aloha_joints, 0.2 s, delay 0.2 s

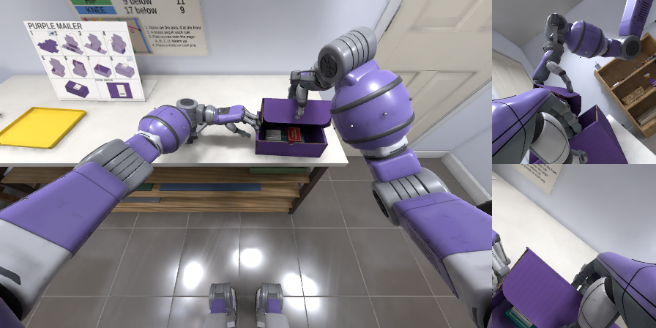R joints 70 25 -27 104 27 -94 27, 589 -152 165, 3 0 -100, 100 8 3, 54, tips 15 12 124, 21 81 126, 4 80 125, -13 76 122. L joints 81 15 -54 38 134 -73 -101, 576 -21 75, -1 -70 -72, 3 72 -70, 26, tips 15 -26 125, 24 -67 125, 6 -68 125, -10 -40 66. Torso joints 427. Base. Head 0 56. Camera 157 0 492, 56 0 -83, 0 -100 0
[1.415, 0.258, -0.944, 0.671, 2.344, -1.278, -1.760, 0.27, 0.015, -0.026, 0.125, 0.024, -0.067, 0.125, 0.006, -0.068, 0.125, -0.010, -0.040, 0.066, 1.221, 0.433, -0.473, 1.808, 0.471, -1.646, 0.469, 0.56, 0.015, 0.012, 0.124, 0.021, 0.081, 0.126, 0.004, 0.080, 0.125, -0.013, 0.076, 0.122, 0.427, 0.000, 0.000, 0.000, 0.001, 0.978]

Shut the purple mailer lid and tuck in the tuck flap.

[1.418, 0.248, -0.953, 0.646, 2.333, -1.278, -1.763, 0.12, 0.015, -0.026, 0.125, 0.024, -0.067, 0.126, 0.006, -0.056, 0.122, -0.010, -0.040, 0.066, 1.071, 0.494, -0.489, 1.943, 0.364, -1.490, 0.538, 0.55, 0.015, 0.011, 0.125, 0.021, 0.081, 0.125, 0.004, 0.080, 0.125, -0.013, 0.075, 0.122, 0.426, 0.000, 0.000, 0.000, 0.001, 0.978]
